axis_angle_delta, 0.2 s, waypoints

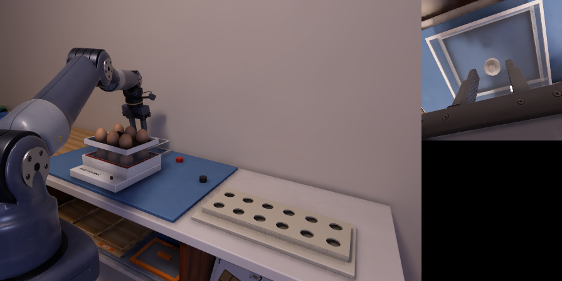R 700 298 104, 17 -1 -99, 0 -100 1, 46. Base. Camera -139 -481 426, 85 44 -29, 48 -88 6

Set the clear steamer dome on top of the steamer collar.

position: 0.0 0.0 -2.1
base: 0.0 0.0 0.0
